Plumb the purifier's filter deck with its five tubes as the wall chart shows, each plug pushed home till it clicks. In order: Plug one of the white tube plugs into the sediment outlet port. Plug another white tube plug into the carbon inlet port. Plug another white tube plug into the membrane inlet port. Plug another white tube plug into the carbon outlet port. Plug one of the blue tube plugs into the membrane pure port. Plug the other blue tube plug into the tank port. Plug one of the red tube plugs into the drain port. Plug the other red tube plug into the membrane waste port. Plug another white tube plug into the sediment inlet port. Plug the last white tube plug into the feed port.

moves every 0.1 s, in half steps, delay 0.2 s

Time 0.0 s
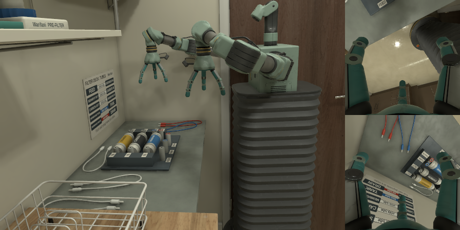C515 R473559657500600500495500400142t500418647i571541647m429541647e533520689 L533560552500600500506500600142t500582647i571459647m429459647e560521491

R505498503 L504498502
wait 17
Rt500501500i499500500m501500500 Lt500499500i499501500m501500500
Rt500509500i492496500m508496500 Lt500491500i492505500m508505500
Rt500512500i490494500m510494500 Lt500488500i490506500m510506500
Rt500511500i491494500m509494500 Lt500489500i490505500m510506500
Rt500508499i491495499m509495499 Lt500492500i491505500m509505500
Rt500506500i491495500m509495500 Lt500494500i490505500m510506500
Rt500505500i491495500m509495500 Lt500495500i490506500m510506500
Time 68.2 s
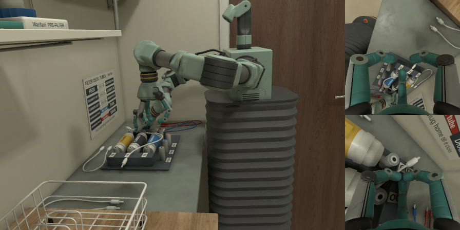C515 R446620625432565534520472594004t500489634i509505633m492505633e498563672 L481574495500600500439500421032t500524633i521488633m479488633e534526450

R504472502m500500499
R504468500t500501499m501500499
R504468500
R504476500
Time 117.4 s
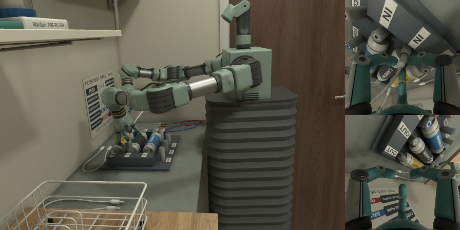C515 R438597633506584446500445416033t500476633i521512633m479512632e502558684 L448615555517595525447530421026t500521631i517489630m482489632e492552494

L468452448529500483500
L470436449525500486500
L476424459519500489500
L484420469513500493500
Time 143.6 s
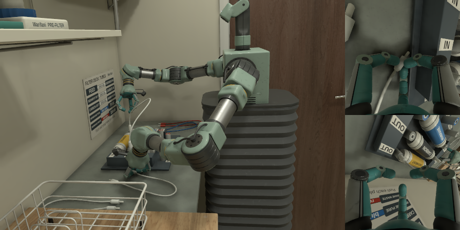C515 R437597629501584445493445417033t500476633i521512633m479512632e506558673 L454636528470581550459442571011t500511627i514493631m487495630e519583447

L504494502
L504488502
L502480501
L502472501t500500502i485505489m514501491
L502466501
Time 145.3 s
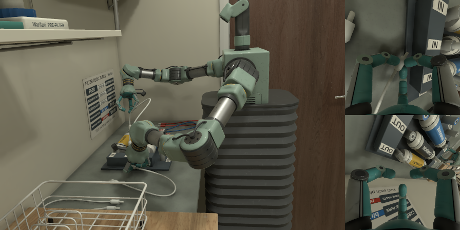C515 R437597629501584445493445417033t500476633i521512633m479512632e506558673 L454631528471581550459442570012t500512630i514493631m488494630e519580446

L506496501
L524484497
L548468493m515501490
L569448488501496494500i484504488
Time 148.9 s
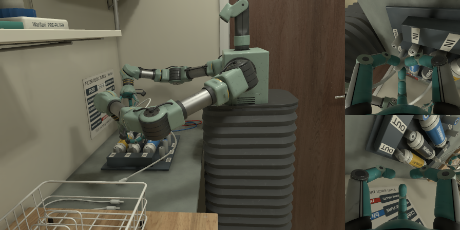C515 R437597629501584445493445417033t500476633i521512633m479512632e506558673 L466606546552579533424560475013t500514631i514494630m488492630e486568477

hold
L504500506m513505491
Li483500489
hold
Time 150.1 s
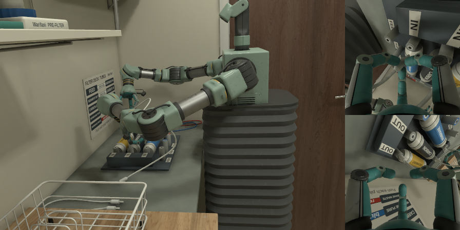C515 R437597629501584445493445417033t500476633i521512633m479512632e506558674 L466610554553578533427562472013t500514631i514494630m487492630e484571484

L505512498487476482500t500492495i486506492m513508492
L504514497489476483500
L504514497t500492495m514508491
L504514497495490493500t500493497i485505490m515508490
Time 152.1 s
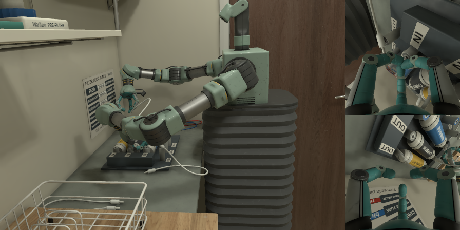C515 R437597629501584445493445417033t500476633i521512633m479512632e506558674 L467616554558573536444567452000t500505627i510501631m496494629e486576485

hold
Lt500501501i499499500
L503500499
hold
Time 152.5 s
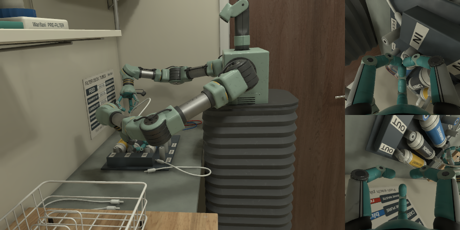C515 R437597629501584445493445417033t500476633i521512633m479512632e506558674 L467617554558573536444567452004t500510632i509496633m492494633e486576485

L503498499
R504492500 L503494499t500504500i504498500m496498500
R505472498502500501500 L504484497t500513500i511493500m489494500
R508444497504502502500 L506472496t500513500i512493500m488494500
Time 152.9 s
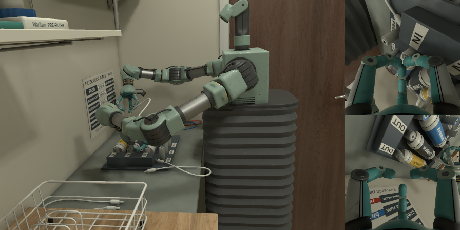C515 R437597629501584445493445417033t500476633i521512633m479512632e506558674 L467617554558573536444567452004t500510633i509495633m492494633e486576485

R520412497512504506500 L509462491
R537390494520506510500 L514456487
R559380490529508515500 L515454483
R582386485534510517500 L519456480
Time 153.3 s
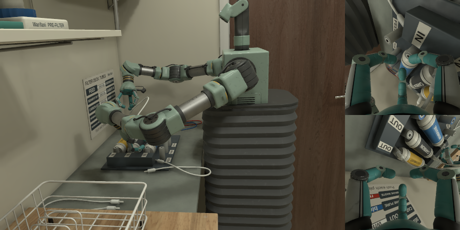C515 R438591629500585447493447416033t500476633i521512633m479512632e506555675 L467614553558573536444567452029t500523633i519489633m481489633e486575484

R601398482537512519500 L520458479
R615410482537512519500 L520458479
R624420482537512519500 L521460477
R626428481537512519500 L518466478
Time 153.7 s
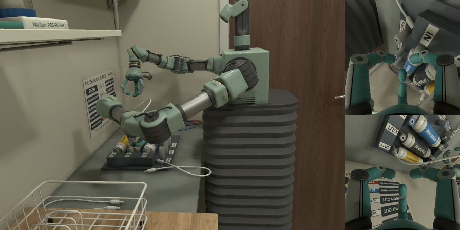C515 R448574628490592462492461408033t500476633i521512633m479512632e512543683 L469608551557574536444567452032t500524633i521488633m479488633e486573480

R627436480537512519500 L515476483
R624442480538512517500
R614452484535512515500
R601462487531510514500
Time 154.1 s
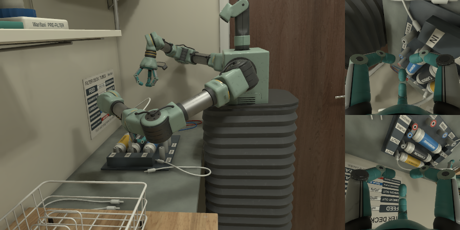C515 R468561625476596485488482402033t500476633i521512633m479512632e520525689 L472602547557574536444567452032t500524633i521488633m479488633e487570476

R584474489524508510500
R570482491
R546490494
hold
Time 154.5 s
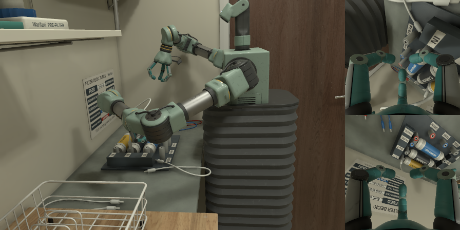C515 R483555623468595502484497401033t500476633i521512633m479512632e523511688 L472602547558573536444567452032t500524633i521488633m479488633e487570476

hold
R504498500500500500500
hold
hold
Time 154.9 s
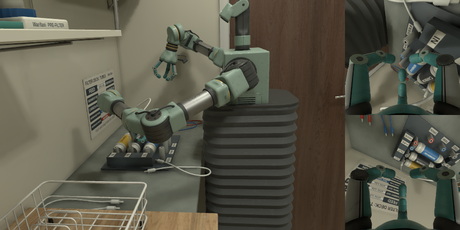C515 R487555623468595504483499401033t500476633i521512633m479512632e524509687 L472602547558573536444567452032t500524633i521488633m479488633e487570476

hold
hold
R504498497
Re491510495
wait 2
R503496499 L503496499
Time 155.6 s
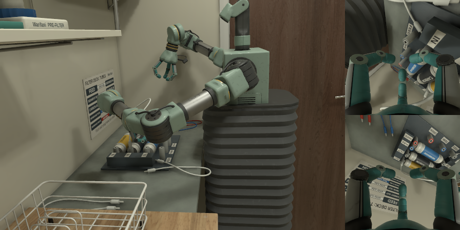C515 R488555623468595504483499401033t500476633i521512633m479512632e524509687 L472602547558573536444567452032t500524633i521488633m479488633e487570476

hold
hold
B499501504
B497505515
B494511532
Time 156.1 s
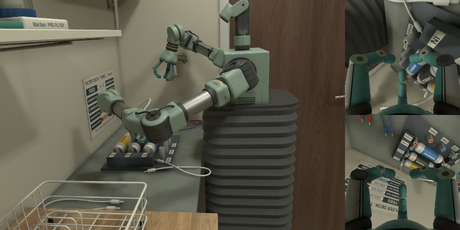C515 R488555622468595504483499401033t500476633i521512633m479512632e523510687 L472602547558573536444567452032t500524633i521488633m479488633e487570476

B490517548
B487521560
B485523568
B484524571
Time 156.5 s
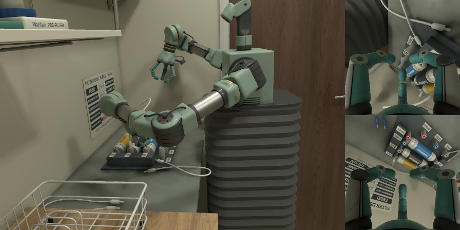C515 R484555604468595500496499400033t500476633i521512633m479512632e511509671 L479602527553574543451567445032t500524633i521488633m479488633e503570457

B484523570
B486521563
B489518553
B492513538
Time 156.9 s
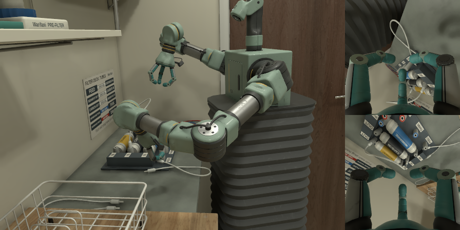C515 R484554575468595495514499401033t500476633i521512633m479512632e500510652 L493602498544573552461568437032t500524633i521488633m479488633e525570439

B496507522
hold
R498500508
hold
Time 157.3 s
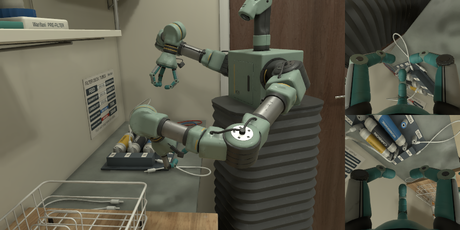C515 R486554561469595492523499403033t500476633i521512633m479512632e493510636 L502602485539573556468568434032t500524633i521488633m479488633e543570427

hold
hold
hold
hold
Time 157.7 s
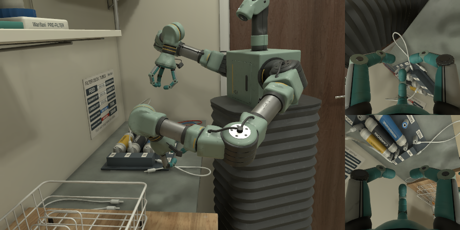C515 R485555562469595491523499403033t500476633i521512633m479512632e493510635 L501602487539573555468567433032t500524633i521488633m479488633e543570427

hold
hold
L501492507503504508500
L499486511505510516500
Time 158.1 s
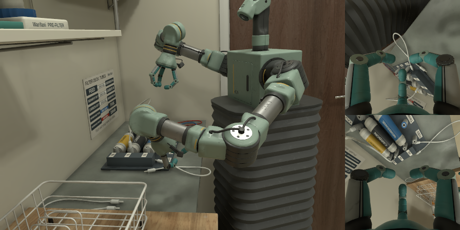C515 R486555562469595491523499403033t500476633i521512633m479512632e493510635 L502602486539573556468567434032t500524633i521488633m479488633e543570427

L498478517509516527500
L496472521510522534500
L494468526511524539500
L494466529511526539500
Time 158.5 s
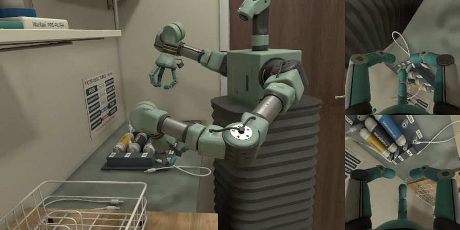C515 R486555562469595491523499403033t500476633i521512633m479512632e493510635 L501600488535575556458566438032t500524633i521488633m479488633e543570427

L493468532510526541500
L492468534510528541500
L491470536508528542500
L492472538508528542500
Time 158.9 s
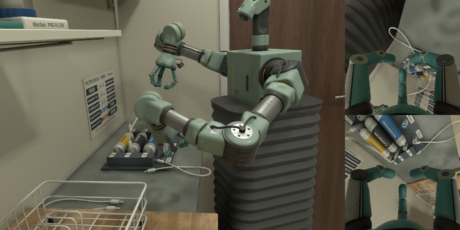C515 R486555562469595491523499403033t500476633i521512633m479512632e493510635 L499595493525579556434557450032t500524633i521488633m479488633e543569427

L491476540506528541500
L490478542506530541500
L488480541503530542500
L487482543501530541500
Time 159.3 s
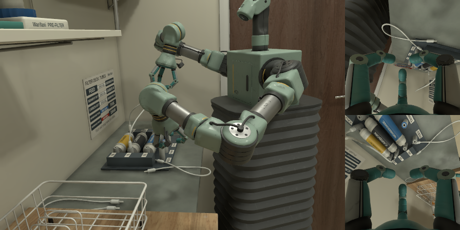C515 R486555562469595491523499403033t500476633i521512633m479512632e493510635 L497592498517581556418544462032t500524633i521488633m479488633e542569427

L488486546501530541500
L488490546501530541500
L488492546499530542500
L487496547499530542500
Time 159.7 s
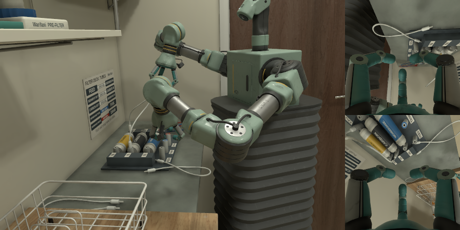C515 R486555562469595491523499403033t500476633i521512633m479512632e493510635 L495590505508583555406524477032t500524633i521488633m479488633e539568429

L487498547497530541500
L486502549495530540500
L486506549495530540500e480510526
L486510549493530539500e479512528
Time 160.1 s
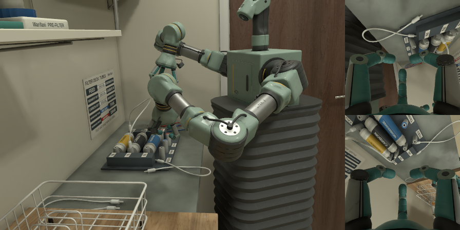C515 R486555562469595491523499403033t500476633i521512633m479512632e493510635 L492589512498584554400503493032t500524633i521488633m479488633e536569432

L486514549493530541500
L487516547491530540500
L487522547491530540500
L487526547489530539500
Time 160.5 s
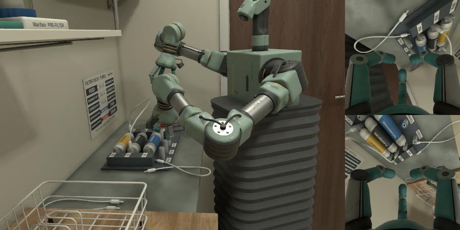C515 R486555562469595491523499403033t500476633i521512633m479512632e493510635 L489591519489585552402481510032t500524633i521488633m479488633e533570436

L487532547489530539500
L485536546487532538500
L486542545485532537500
L486548545484530539500
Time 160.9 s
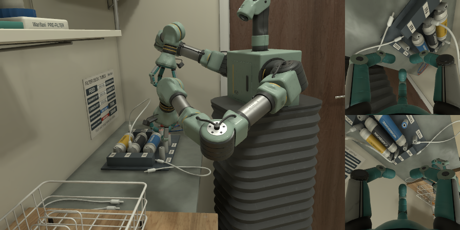C515 R486555562469595491523499403033t500476633i521512633m479512632e493510635 L487596527479584550411462527032t500524633i521488633m479488633e531571440

L487554543483530538500
L488560541483530538500
L487568538482528536500
L489576535483526534500
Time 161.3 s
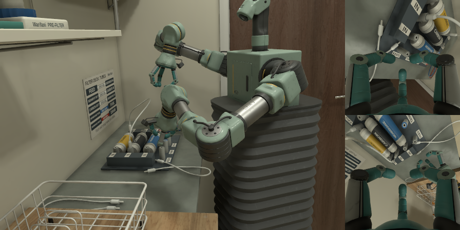C515 R486555562469595491523499403033t500476633i521512633m479512632e493510635 L484604534470583547427449544032t500524633i521488633m479488633e529574444

L489580530486520527500
L490580524491514518500
L493574519495508511500
L495562513
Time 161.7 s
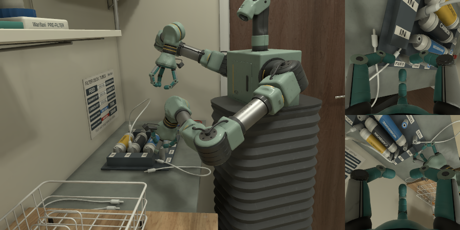C515 R486555562469595491523499403033t500476633i521512633m479512632e493510635 L481616539462581544443442558032t500524633i521488633m479488633e529579448

L498542508
hold
hold
hold
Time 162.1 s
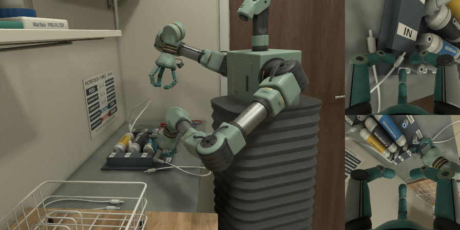C515 R486555562469595491523499403033t500476633i521512633m479512632e493510635 L480625541461581544446441561032t500524633i521488633m479488633e530585451

hold
hold
hold
L502496496
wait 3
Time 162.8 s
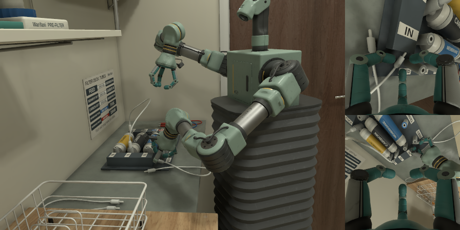C515 R486555562469595491523499403033t500476633i521512633m479512632e493510635 L480626541461581544446441560032t500524633i521488633m479488633e531586451

hold
L506512510495508493500t500498499i498501499m502501499
L510528521491514487500t500494498i493504497m507504497
L509540522489514486500t500498499i498501499m502501499
L509540518494510490500t500495498i494503497m506503497
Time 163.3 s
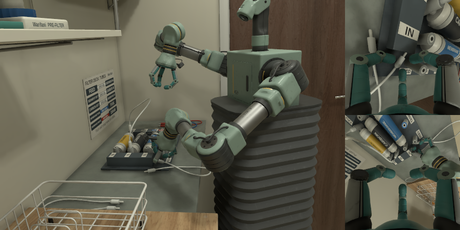C515 R486555562469595491523499403033t500476633i521512633m479512632e493510635 L480628542464583543446444563027t500522632i519489632m481489632e530585453

L507532508t500500502i501500502m499499502
L505518503499502497500t500498500i496502499m504502499
Lt500502502i502499502m498499502
L503502499
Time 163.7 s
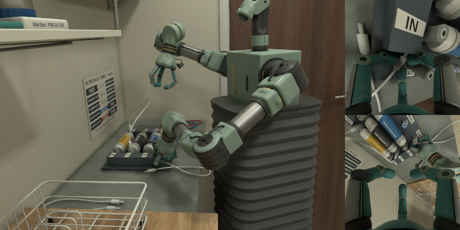C515 R486555562469595491523499403033t500476633i521512633m479512632e493510635 L481633545470585542447448567021t500519632i516491631m484491631e529586456

Li503497502
Lt500499500i501498502m500500501
Lt500496498i497501499m504502498
Lt500493496i493503496m508504495
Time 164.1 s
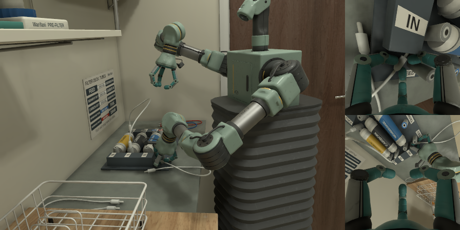C515 R486555562469595491523499403033t500476633i521512633m479512632e493510635 L481633545470586542447448567023t500520633i516491632m483490632e528586456

Lt500491495i488506493m512507492
L503502499t500490495i487507492m512507492
hold
Lt500492495i487506492m511504494
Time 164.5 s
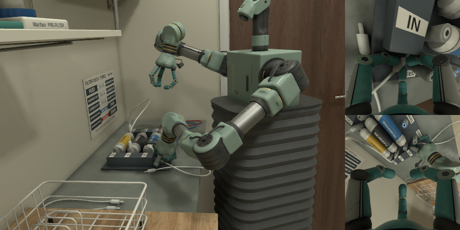C515 R486555562469595491523499403033t500476633i521512633m479512632e493510635 L481634544470586542447449567014t500516631i514493630m487494630e528586456

hold
Lm511503493
Li488507491
hold
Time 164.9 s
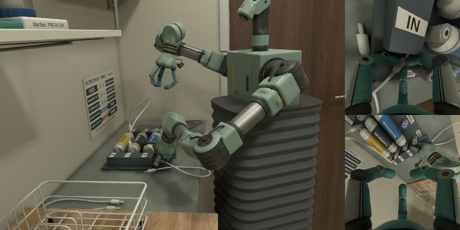C515 R486555562469595491523499403033t500476633i521512633m479512632e493510635 L481634544470586542447448567013t500515631i514493631m487495630e529586456

hold
L505500498
L503496499
L503490499
L503482499m511502493
L503474499
L503468499
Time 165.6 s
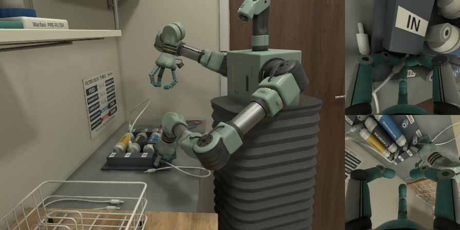C515 R486555562469595491523499403033t500476633i521512633m479512632e493510635 L481634544470586542447449567013t500515631i514493631m487495630e528586456

L503468499
L503474499
Li487507490m512501493
hold
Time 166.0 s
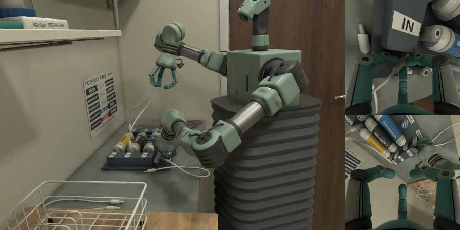C515 R486555562469595491523499403033t500476633i521512633m479512632e493510635 L481630544470586542447449567013t500514631i514493631m488494630e527584456

hold
hold
L525484499
L549468500
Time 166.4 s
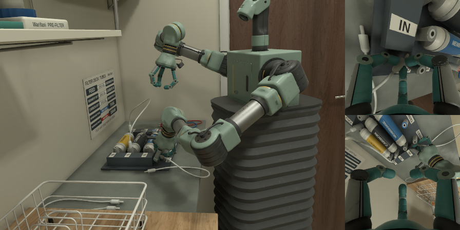C515 R486555562469595491523499403033t500476633i521512633m479512632e493510635 L481628545470586542447448567013t500514631i514493631m488494630e527583455

L577452503504494497500
L592442509509488491500
L596438515513480484500
L588438516517472480500
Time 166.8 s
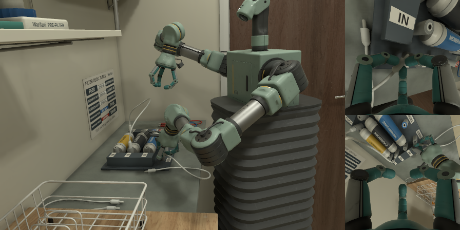C515 R486555562469595491523499403033t500476633i521512633m479512632e493510635 L486625544470586542446448566013t500514630i515493631m488494630e527582454

L578444519520466474500
L568450521521464472500t500496497i488507491m510499495
L559456521522462471500t500498499i489506493m507498497
L552458522522462471500i489505492
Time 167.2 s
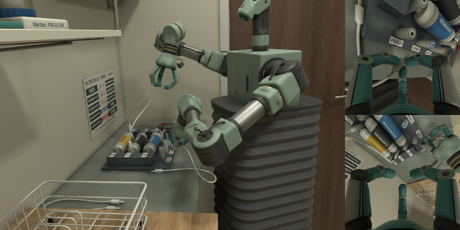C515 R486555562469595491523499403033t500476633i521512633m479512632e493510635 L500615547472585545433449554013t500514630i515493631m488494630e528582453

L546462524520464470500
L544466525520464470500m507501496
L536468525520464470500i489502493m507503496
L532470525520464470500i489501493m507505495
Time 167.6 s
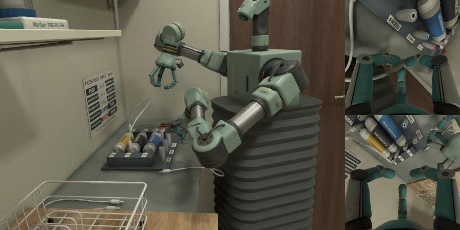C515 R486555562469595491523499403033t500476633i521512633m479512632e493510635 L509609550476583550417456533013t500514630i514495631m489490631e528585456

L528474525518464469500i489500493e499514524
L524476523518464469500t500497499i488500493m508506495e499512524
L521478524517464466500e497506519
L518480523517464466500t500497498i488499492m508506494e498508517
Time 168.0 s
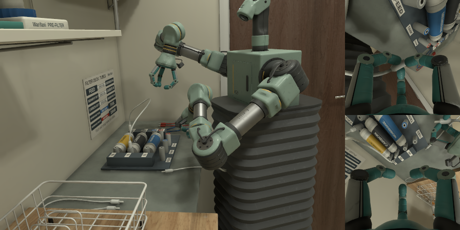C515 R486555562469595491523499403033t500476633i521512633m479512632e493510635 L514605555479582554406468512013t500514630i514496630m489490631e528589461

L513480522517466466500i487499492m509507494e499512520
L509484522517466466500e504520522
L505486521517466466500t500496498m509507493
L503486520515466465500i486499492m510508493e507520522
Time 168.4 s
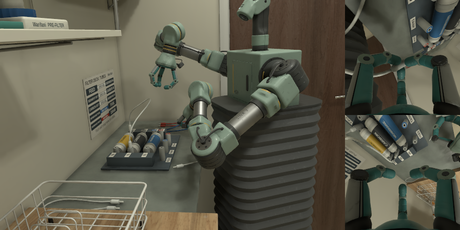C515 R486555562469595491523499403033t500476633i521512633m479512632e493510635 L517601559484580558401488489013t500513630i514496630m488490631e527591465

L502488519515466465500i486499491e505514516
L495490518514466464500t500496497m510508492e505514516
L492492516514466464500i485499491m511509492e511522519
L487494516515466463500e513528522
